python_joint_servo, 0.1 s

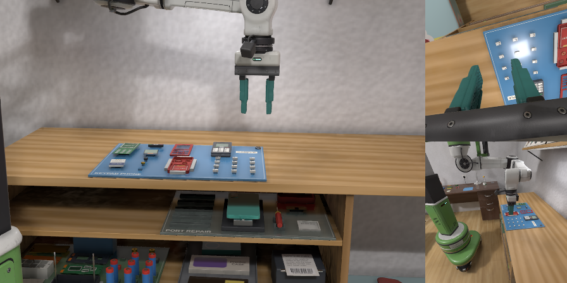R joints -34 86 97 114 -84 -84 -94, 684 -154 160, 0 0 -100, -22 97 0, 43. Torso joints 447. Base. Camera -453 -466 366, 91 33 -23, 34 -94 1
arm.servo_j([-0.588, 1.509, 1.702, 1.989, -1.460, -1.473, -1.637])
arm.gripper.move(0.043)
torso.move(0.447)
base.move(0.000, 0.000, 0.000)

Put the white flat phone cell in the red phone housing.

arm.servo_j([-0.724, 1.527, 1.730, 1.994, -1.463, -1.444, -1.521])
torso.move(0.444)
